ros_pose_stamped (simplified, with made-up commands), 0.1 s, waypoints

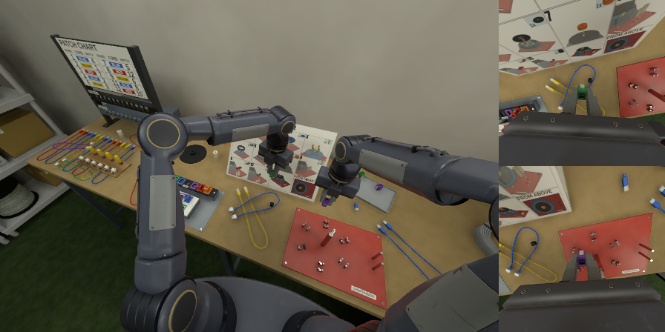R 435 -156 167, -1 0 -100, -26 -97 0, 16. L 518 34 167, 0 0 -100, -46 -89 0, 16. Base. Camera 52 18 692, 66 15 -73, 22 -97 0
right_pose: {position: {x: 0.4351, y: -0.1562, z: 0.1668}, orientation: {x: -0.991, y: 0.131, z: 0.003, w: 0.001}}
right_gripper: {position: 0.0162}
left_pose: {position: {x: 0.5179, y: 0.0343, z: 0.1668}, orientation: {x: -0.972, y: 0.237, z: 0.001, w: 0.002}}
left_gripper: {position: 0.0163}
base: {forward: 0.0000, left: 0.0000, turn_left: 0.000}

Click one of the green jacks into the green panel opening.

right_gripper: {position: 0.0002}
left_gripper: {position: 0.0002}
base: {forward: -0.0052, left: 0.0543, turn_left: 0.040}
